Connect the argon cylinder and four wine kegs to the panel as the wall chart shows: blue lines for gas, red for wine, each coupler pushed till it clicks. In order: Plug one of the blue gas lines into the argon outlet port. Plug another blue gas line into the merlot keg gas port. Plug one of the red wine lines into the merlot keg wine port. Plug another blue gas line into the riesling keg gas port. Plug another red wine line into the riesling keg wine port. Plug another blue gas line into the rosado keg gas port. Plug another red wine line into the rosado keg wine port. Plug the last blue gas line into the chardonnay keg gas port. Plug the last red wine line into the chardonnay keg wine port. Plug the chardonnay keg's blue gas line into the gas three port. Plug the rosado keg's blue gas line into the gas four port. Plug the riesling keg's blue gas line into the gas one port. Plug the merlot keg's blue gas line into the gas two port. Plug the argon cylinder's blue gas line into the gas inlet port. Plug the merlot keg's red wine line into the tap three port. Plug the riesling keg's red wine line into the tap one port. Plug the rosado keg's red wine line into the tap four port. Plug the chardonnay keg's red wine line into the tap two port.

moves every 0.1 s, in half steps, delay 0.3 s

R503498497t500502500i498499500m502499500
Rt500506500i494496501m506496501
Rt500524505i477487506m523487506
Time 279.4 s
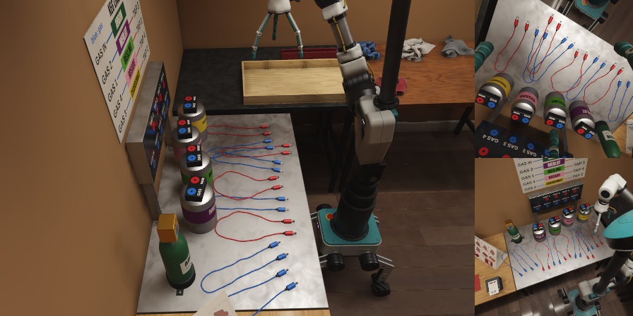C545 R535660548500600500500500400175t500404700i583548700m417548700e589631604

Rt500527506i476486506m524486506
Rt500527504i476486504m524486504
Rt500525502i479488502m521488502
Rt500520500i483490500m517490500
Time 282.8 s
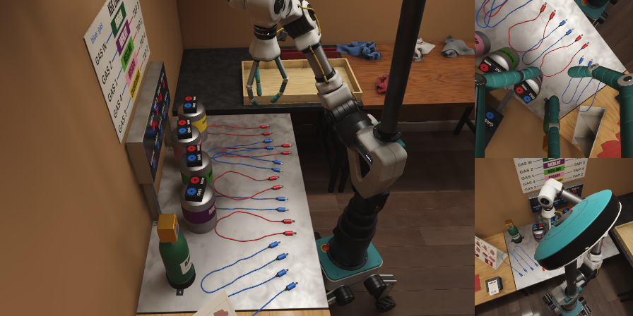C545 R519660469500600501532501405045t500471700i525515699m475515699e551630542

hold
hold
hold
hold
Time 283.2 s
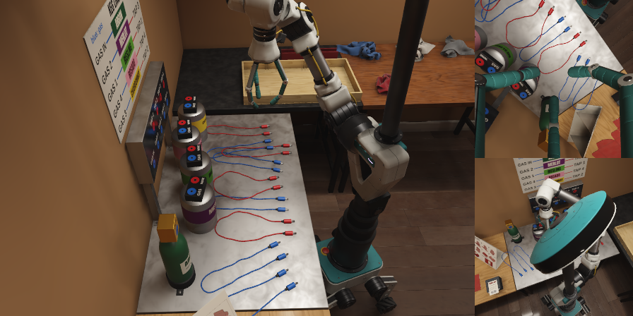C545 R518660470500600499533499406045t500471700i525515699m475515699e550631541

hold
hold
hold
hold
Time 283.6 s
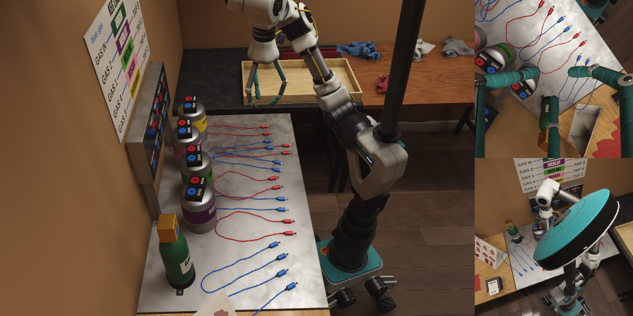C545 R518660468500600500533500406045t500471700i525515699m475515699e550630539

hold
hold
R505500496t500501500
R506508487t500502500i499499500m501499500e484510501
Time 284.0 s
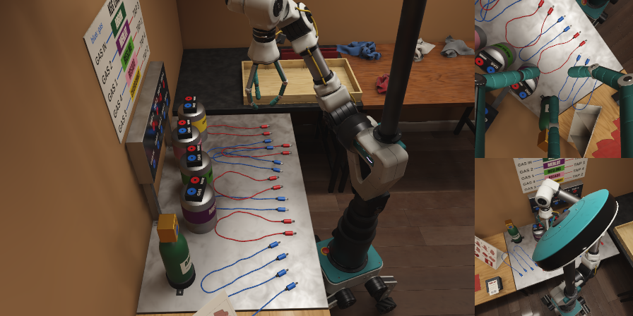C545 R518660468500600500533500406045t500471700i525515699m475515699e550631539

R508522474t500509497i489494497m511494497e473516496
R513550450501500498500t500502500i498499500m502499500
R517576427503498495500t500505499i495497499m505497499
R524598407504496491500t500497502i503502502m497502502
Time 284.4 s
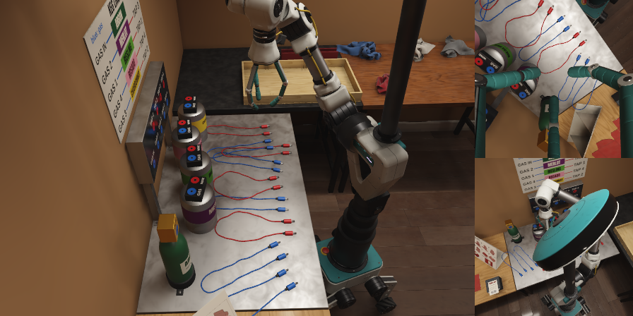C545 R519661467500600500533500406042t500473700i524514699m476514699e550631539

R525612395506496487500t500498501i502501501m498501501
R525622391506496485500
R524628390506496485500
R525630391506496485500
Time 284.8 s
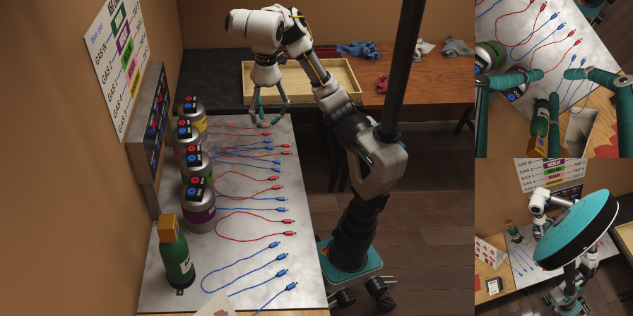C545 R521673456503600502534501406034t500476699i520512699m480512699e544633535

R526632393506496485500e453534411
R526634396506496485500
R524636400506496485500
R523636401506496485500
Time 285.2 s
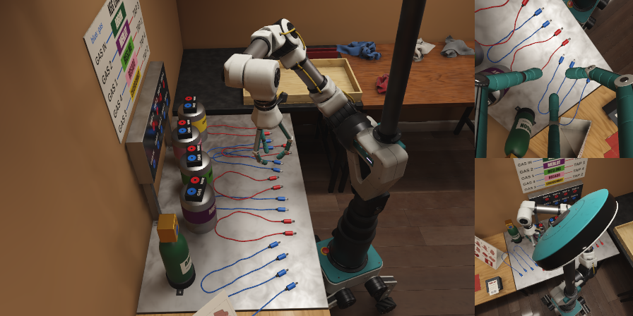C545 R525696437513599507537502407037t500475700i522513699m478513699e535638518

R520640404506496485500
R520642409506496485500
R519646413506496485500
R519648418503496485500
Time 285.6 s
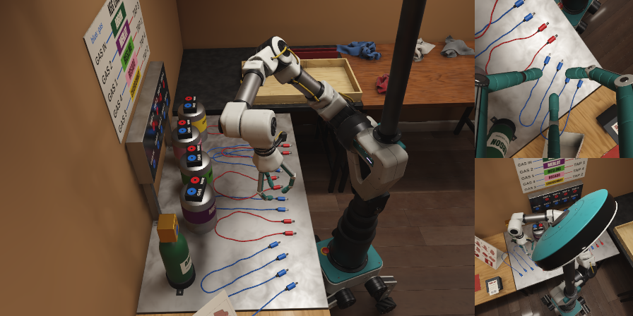C545 R528715423520597511539502408037t500475700i522513699m478513699e529643506

R518650422503496485500
R518654429505496486500
R516656435506496485500e478612409
R515660444505496486500e482616417
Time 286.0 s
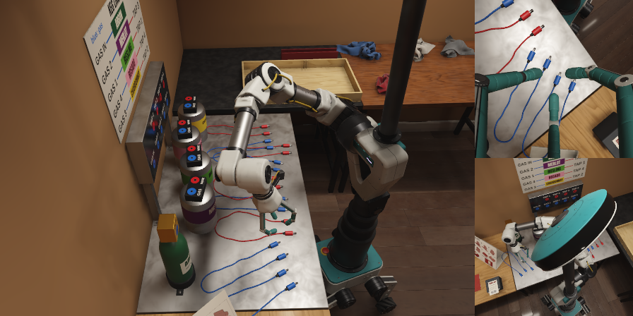C545 R531742408530594515541501409037t500475700i522513699m478513699e521660485

R513658453504496488500e487618425
R511646466501498491500e486612446
R506628477501498496500e486606464
R506596487e488584479
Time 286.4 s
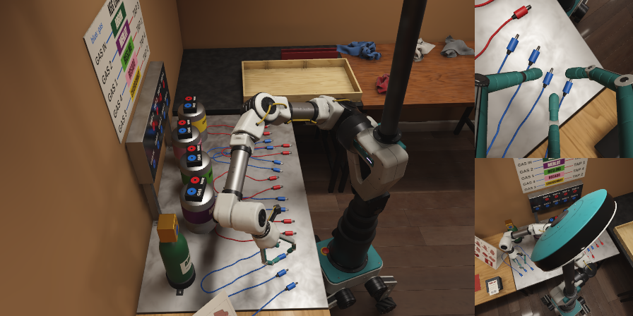C545 R534764399536591518543501410037t500475700i522513699m478513699e518673474

R505566493500500500500e492558490
R502536497
hold
hold
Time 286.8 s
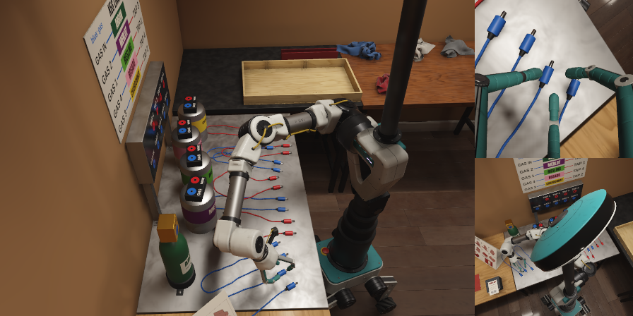C545 R535785396539590520544500410037t500475700i522513699m478513699e516692467

R503500500
hold
hold
R503506500500496500500t500503499i497498499m503498499
R503516500500492500500t500508498i491495498m509495498
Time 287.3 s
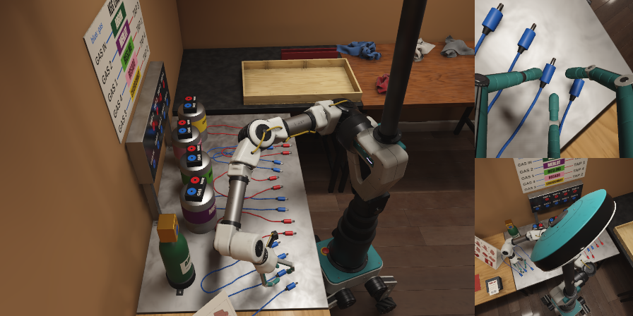C545 R534787395539590520544500410037t500475700i522513699m478513699e516693466

R503528502500490500500t500502500i498499500m502499500
R502534501500492500500t500498501i502501501m498501501e500534490
R502532501499494502500e495538497
R503526500e494540498
R503516500e496526499
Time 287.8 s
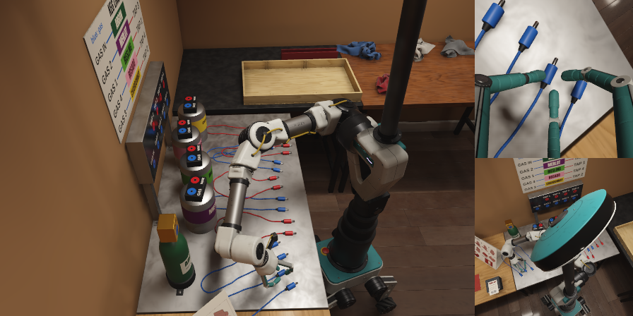C545 R535790396539590521548500412027t500479699i517510699m483510699e516695465

hold
Rm495501502
Rm493502503
Rm491503503
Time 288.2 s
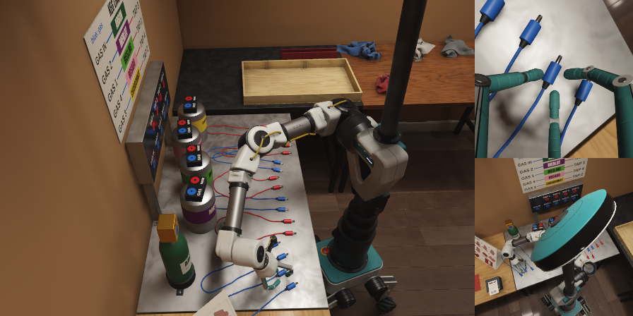C545 R534794396538590521549500413030t500477700i519511699m485510698e515700465

Rm490503504
Rt500503500i498499500m495501503
R502506501t500509500i493496500m502497503
R502508501t500511500i491495500m500499502
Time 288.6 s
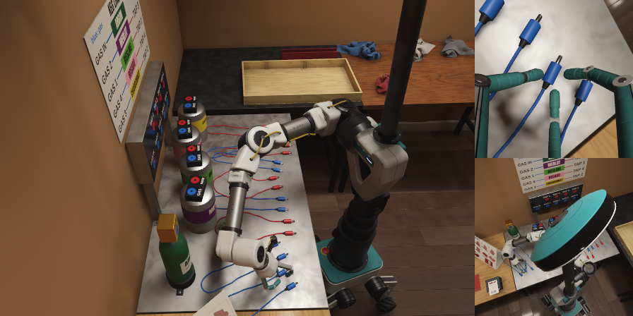C545 R534794396538590521549500413029t500477700i519511699m486510697e515700465

R502510501t500506500i496498500m501498502
Rt500504498i495496498m501497500
R502510501t500511495i487490494m510492496
Rt500518493i479485490m516488493
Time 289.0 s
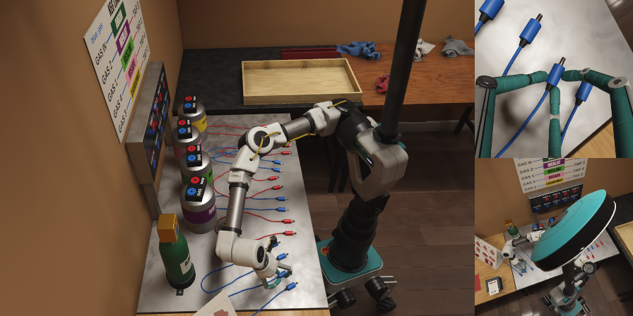C545 R534794396538590521549500413018t500484700i515510700m490508698e515700465

Rt500520493i478485490m517487492
Rt500519493i480485491m515486493
Ri482485491
Ri483484492
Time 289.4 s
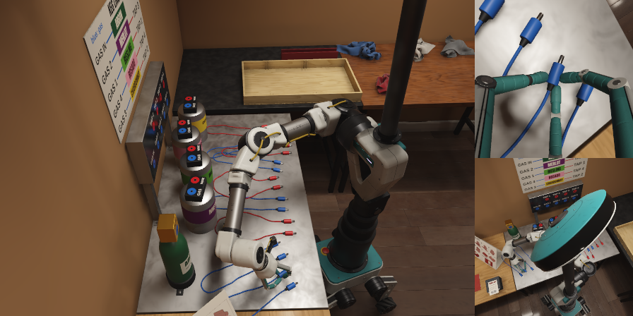C545 R534795396538590521549500413012t500485699i511509698m494507697e515701465

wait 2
R504488501i483483492m514485493
R504468501500498500500
R504428501493484503500
R503388502485466504500t500513496i491488495m506488496
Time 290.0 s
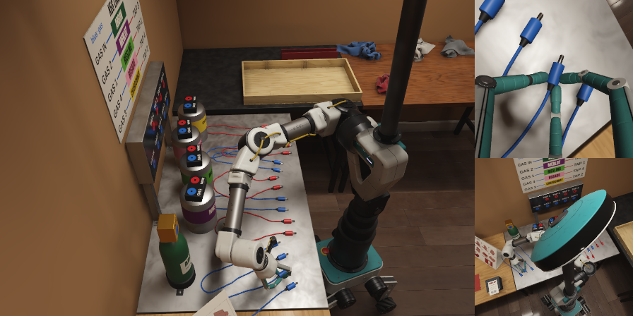C545 R534795396538590521549500413012t500485699i511509698m494507697e515701465

R505360503474440509500m505488496
R504346505468420511500t500514495
R502342504466404513500t500516495
R499342504470396515500
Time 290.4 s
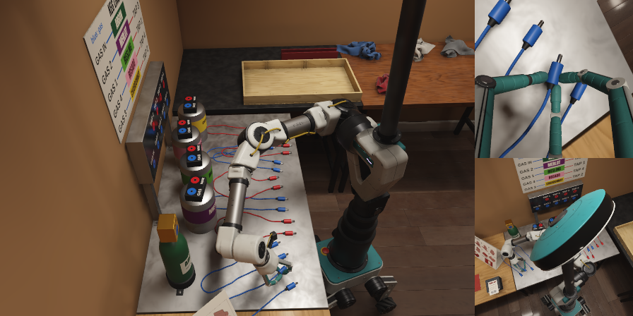C545 R534786396536591521555498417012t500484699i511507698m494507697e515695467

R494342505474392516500
R488344506479392520500
R479346510483390520500
R469350510490390522500t500517494i492488495m505489496e531422532
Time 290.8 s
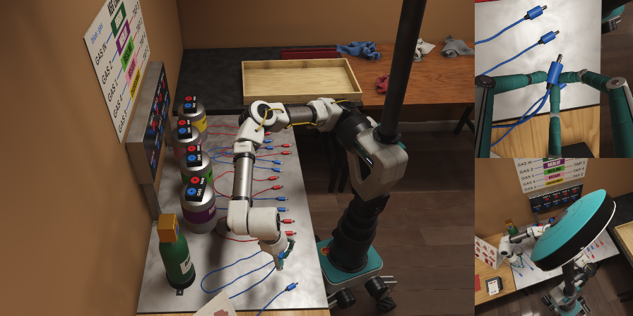C545 R533762396520597517588491453012t500484699i511507698m493506697e517678473

R452358510494390523500e530430531
R433368509500390524500
R410390510506390526500
R391414509511390530500
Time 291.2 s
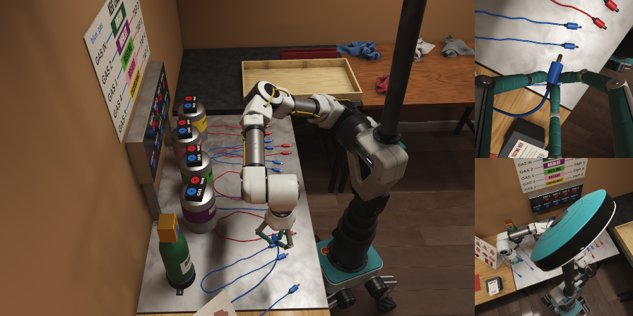C545 R527735398497599511598501520012t500484699i511507698m493506697e523661479

R372448508515390530500t500516495i493488496m504488497
R363476507520394531500
R356504504523402530500t500518494i491486495m506486496
R352526502524414529500t500520493i489485494m509485494
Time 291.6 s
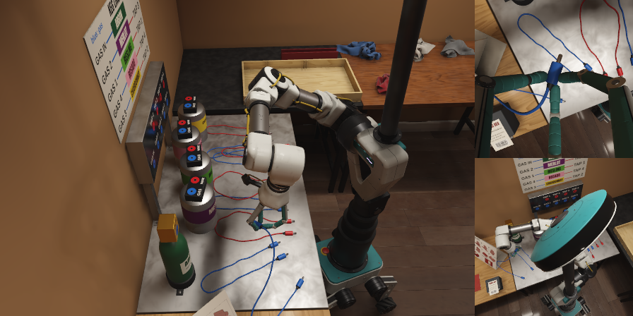C545 R511718399477597506568512572013t500484699i511507698m493506697e524655484

R364538500518438523500i487483492m511483492
R379542498t500521493
R409536497505484506500m510484493
R439526496502494504500t500515495i494489496m502489497
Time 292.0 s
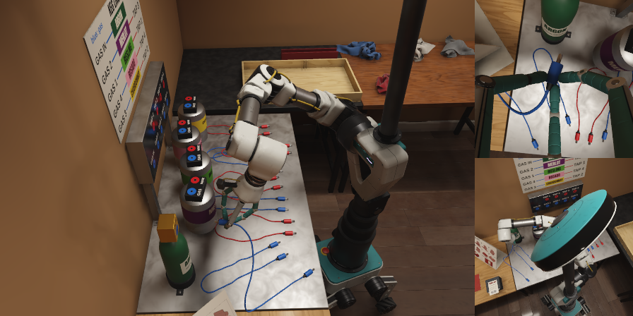C545 R486718400461592501521508597012t500484699i511507698m493505697e520659488

R470514498
hold
R498500499t500517494
hold
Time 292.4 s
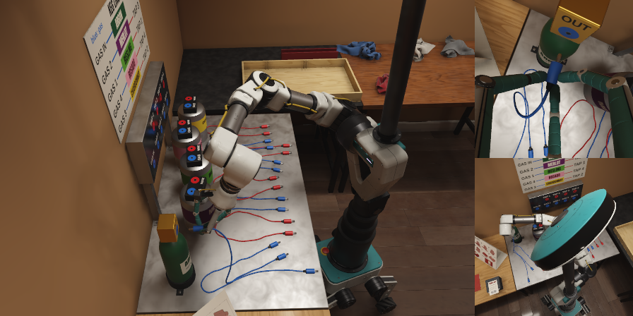C545 R471724399457590500510505599013t500483699i511506698m493505697e518664488

hold
hold
R494498498
R484496499
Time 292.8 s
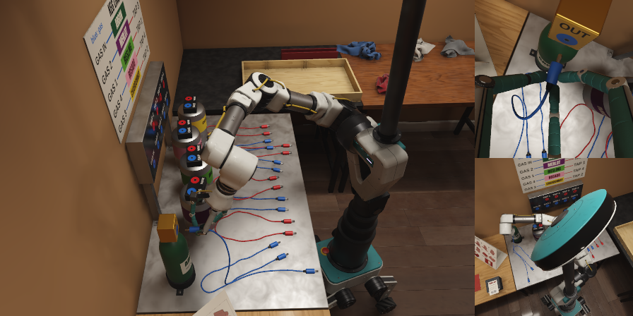C545 R470725399457590499510505599013t500483699i511506698m493505697e517664488

R476496500
R474496499
R478496500500498500500
R484496499
R486498500
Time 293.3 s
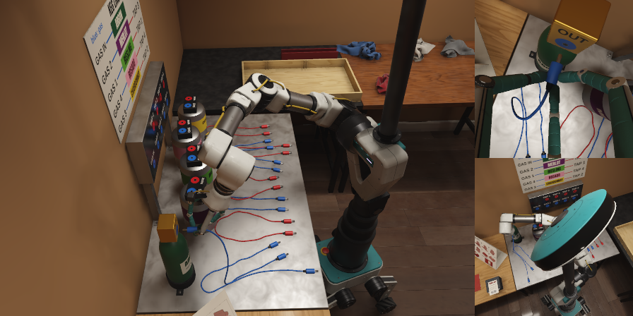C545 R468724399457590499510505599013t500483699i511506698m493505697e517665487

R483498500
hold
hold
Rt500518494i493486496m507487496
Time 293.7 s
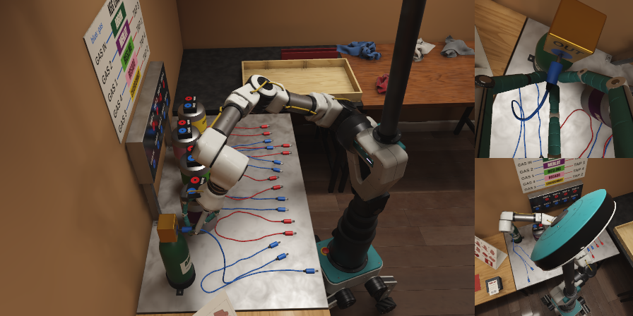C545 R464724399457590499509505599013t500483699i511506698m493505697e517666487

Rt500520493i491484494m510485494
Rt500521492i489482493m512484493
hold
R497498500499502504500t500528489i485480491m516482491
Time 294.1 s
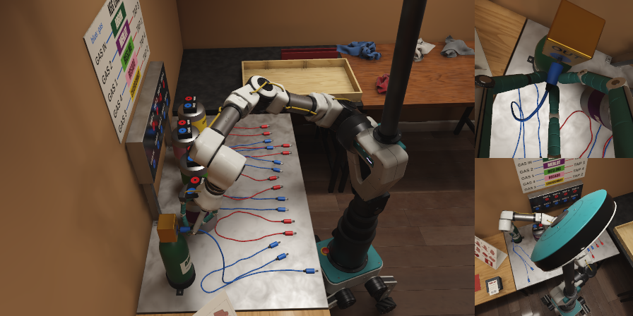C545 R463724399457590499509505599013t500483699i510507698m492505697e517666486

R494498501499502512500t500533486i480476487m522479487
R492500501498502520500t500531487i479476487m523478486
R484502501498504528500t500530488i479475487e509480509
R479502502498504530500i480475487e509480511
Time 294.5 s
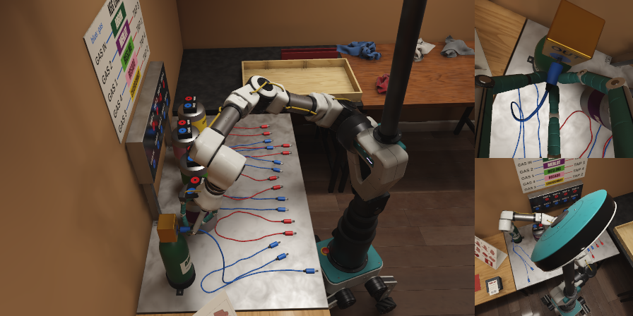C545 R463724399457590499509505599012t500484698i510507698m492505697e517666486

R476500503497504525500
R471498504
R468498504t500529489i472481484m529483485
R467500506
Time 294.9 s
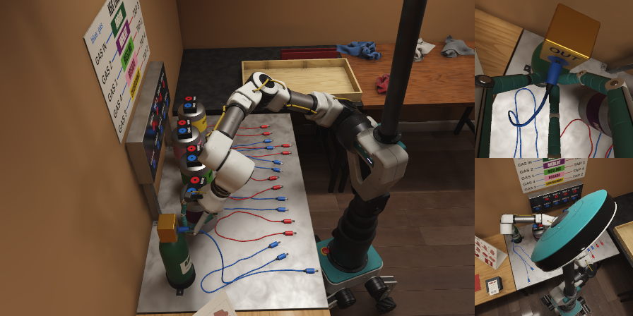C545 R462725399447585499509507599011t500484698i509507698m493505697e518664488

hold
hold
R490500503500502503500t500521492i482485490m523486489
R506498499500500500500t500507498i494495497m508495497
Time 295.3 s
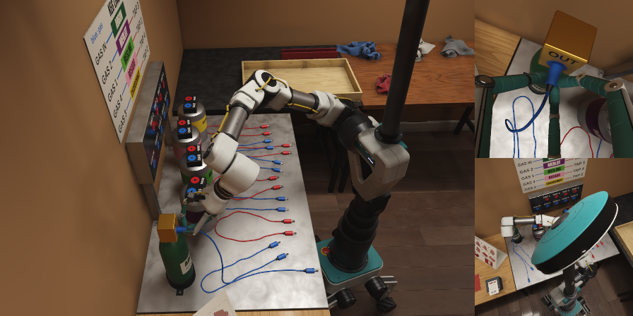C545 R460724399442582498509509599010t500485698i504508697m492506697e518663488

R510498500t500499500i501500500m500500501
R513496499t500499500i501500500m499500500
R520486502t500498500i501500500m498500500
R533474501500502500500t500499500i501501500m497501500
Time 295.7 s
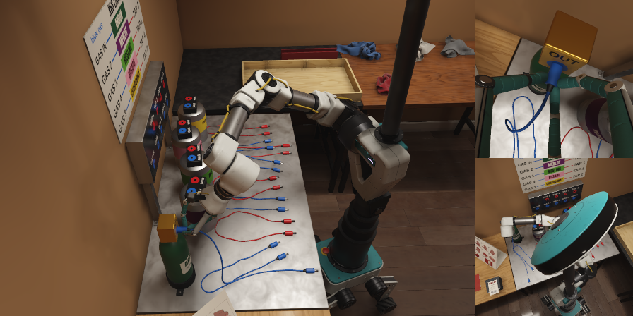C545 R460724399442582499509508599011t500484698i504510697m492507697e518662488

R564454503497508498500t500495500i507503501m493503501
R594446505491518491500t500492501i513503502m491505502
R618456509479542481500t500495501i512502502m492504502
R629478515470568469500i508501501m495502501
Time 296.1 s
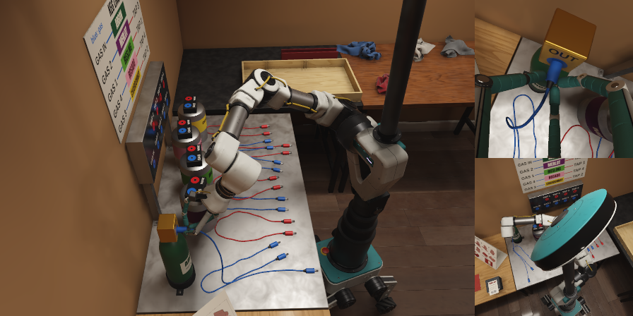C545 R462723400442582498509509599015t500481698i505510697m490507697e519661489

R629506517466588462500i504500500m497501500
R624530518467600457500i503500500m498501500e496510492
R618550519472606456500
R611562519478610458500
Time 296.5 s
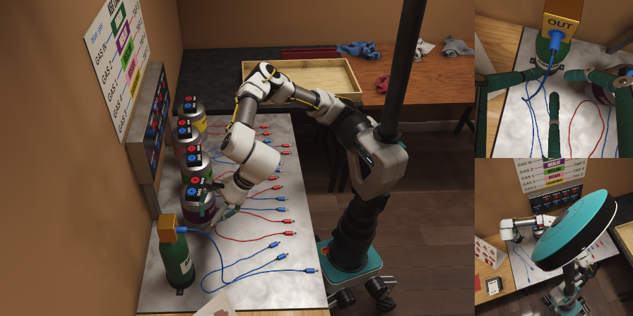C545 R482717401452588501535518592035t500475699i519513699m480512699e522656489

R605576517486612461500
R598586517492614463500
R591594517499616463500
R583602517505616465500
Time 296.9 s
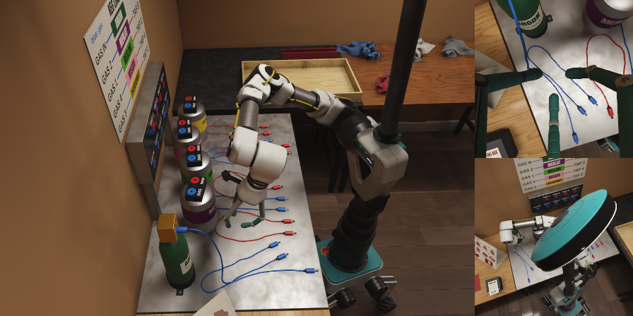C545 R499724404473596507578518560037t500475699i521513699m478513699e521658489

R577608515514614466500
R571614513522614469500e470568491
R564620513529612469500
R555624512535612471500
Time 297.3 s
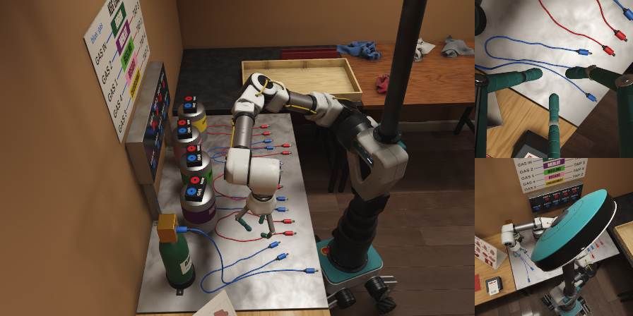C545 R516739408499599512600500501037t500475699i522513699m478513699e516666488

R546630510543608474500
R539634508546600476500
R531630505540578481500
R522620503528554488500
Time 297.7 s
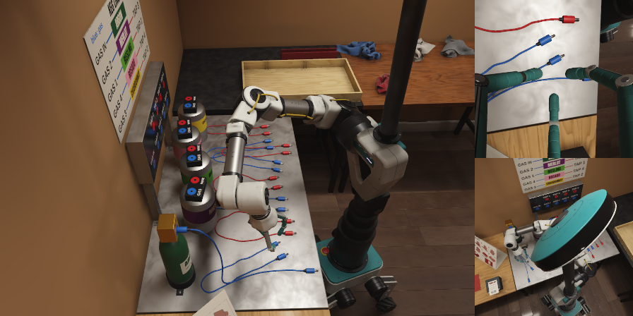C545 R529761410530594518576488436037t500475699i522513699m478513699e510681485

R515594503516530494500
R509566501
R504536501
R504516498500502500500
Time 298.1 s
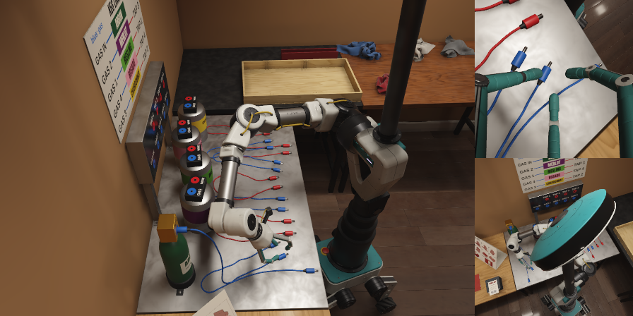C545 R535781411547586521542499409037t500475699i522513699m478513699e508695482

hold
hold
R503500500
hold
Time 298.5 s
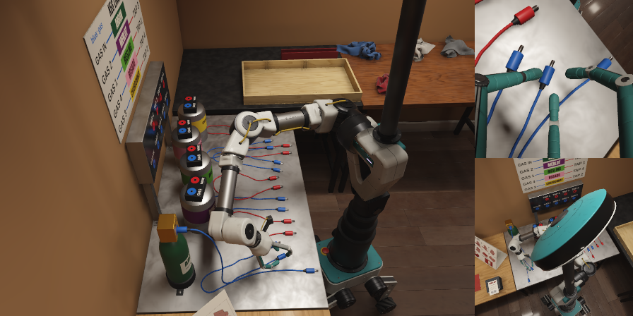C545 R535787412549585520538500408037t500475699i522513699m478513699e508698482

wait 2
R503506500500496500500t500501500m501499500
R502514501500492500500t500507498i492495498m508495498
R502526501500490500500t500502500i499499500m501499500
R502532501500490500500t500504499i495497499m505497499
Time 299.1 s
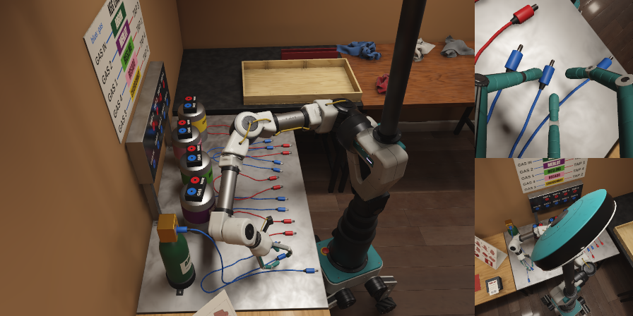C545 R535787411549585520538500408037t500475699i522513699m478513699e507698482

R503530500t500497501i503502501m497502501
R501526498t500498501i502501501
R503516500m497502501
hold
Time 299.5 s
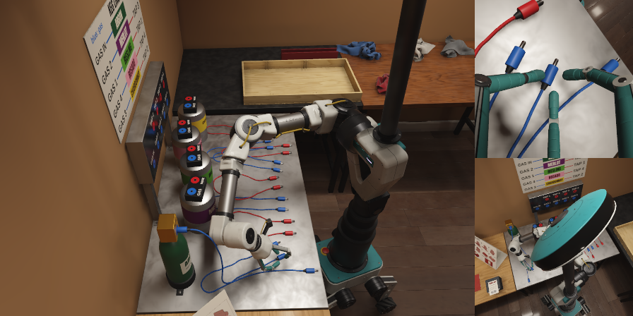C545 R535792412548585523543500410027t500479699i517510698m483510698e508701480

Rm494502503
Rm492502503
Rm491503504
Rm489503504
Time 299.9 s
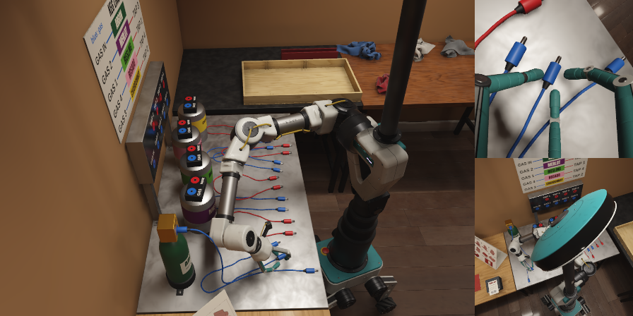C545 R535794412548585523543500410029t500477700i520511699m486510697e508702480

Rt500503500i498499501m494501504
R504506501t500509500i493496501m499499503
R504508501t500506500i491495500m500498502
R503510502t500506500i494497500m501498502
R503510502t500504499i496497498m499498501
Rt500512496i487491494m507494497
Rt500519493i479486490m514488494
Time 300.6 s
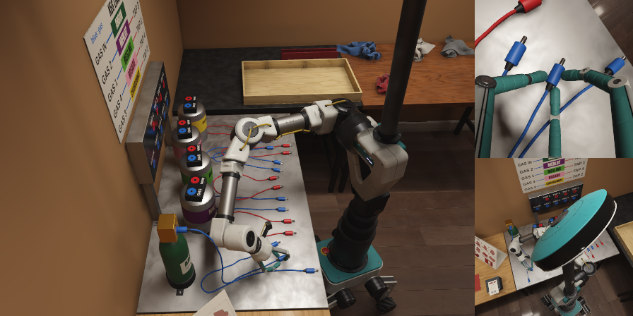C545 R535794412548585523543500410018t500483700i514509700m490508698e508702479

R504506501t500521491i478484489m515486492
Rt500520492i481483490
Rt500519493i482482491
R503504500i483482491m513486493
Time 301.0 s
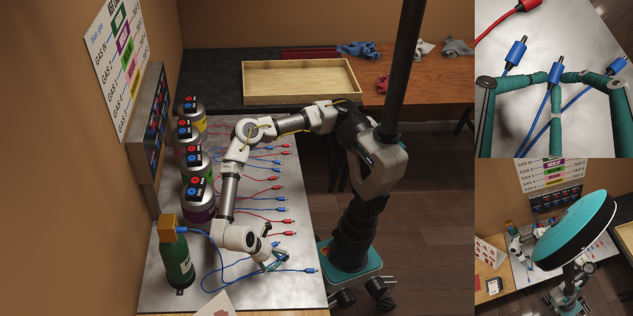C545 R535795412548585523543500410013t500485699i510509699m494508697e508703479

hold
hold
R502488501
R500470503i484481491m512485493
R497430508499496502500
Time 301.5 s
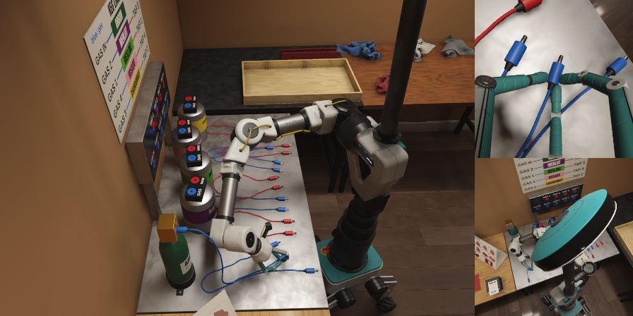C545 R535795412548585523543500410011t500485699i510509698m495507697e508703479

R491394516498492503500t500514496i492485495m505489497
R482368529493480510500m504489497
R472358544489470519500
R465360556478460531500t500517494i492487496
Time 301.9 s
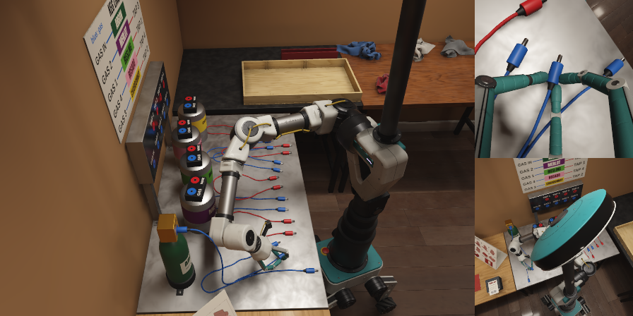C545 R535789413547585523544500410011t500485699i510508698m495507697e508698481

R460366567469456541500t500518493i491486495m505489496e516368609
R453378577459456545500t500517494i492486496m504489497
R448386585453456546500t500515495
R439398591450456543500m503489497
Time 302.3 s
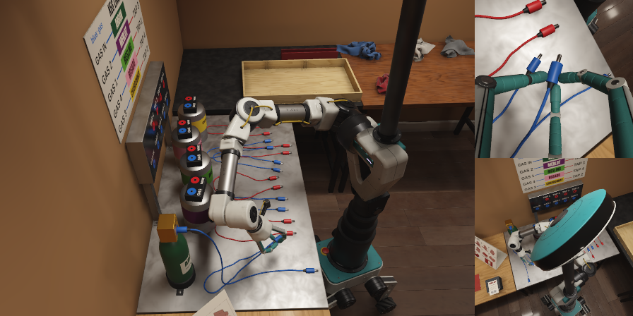C545 R529768420533592523558499419012t500484699i511507699m494506697e509679493

R432404594447454541500
R425414597443456536500
R421420599441458532500
R414428598441466529500t500518494i492485495m504488497
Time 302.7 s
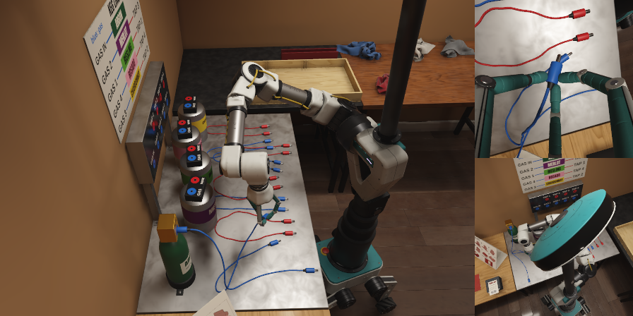C545 R519753430509599505575497434012t500484699i511507699m494506697e512667515

R408434599440476526500t500517494i493487495m503489497e568598716
R402442595440488524500t500516495e580608695
R398448590438496522500m503488497
R391456582436502521500
